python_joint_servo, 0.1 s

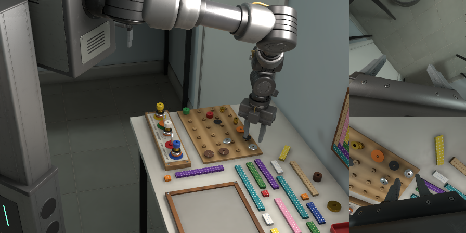R joints 71 52 -120 77 -44 -2 -62, 458 -485 65, 0 1 -100, -1 -100 -1, 40. L joints 38 -6 -6 64 -3 -103 11, 633 172 170, 0 0 -100, 0 100 0, 110. Torso joints 889. Camera -801 -832 1010, 73 37 -57, 48 -88 3
right.servo_j([1.243, 0.910, -2.087, 1.353, -0.772, -0.039, -1.081])
right.gripper.move(0.040)
left.servo_j([0.670, -0.098, -0.105, 1.125, -0.051, -1.801, 0.193])
left.gripper.move(0.110)
torso.move(0.889)

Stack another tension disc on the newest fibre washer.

right.servo_j([1.241, 0.910, -2.088, 1.341, -0.770, -0.034, -1.089])
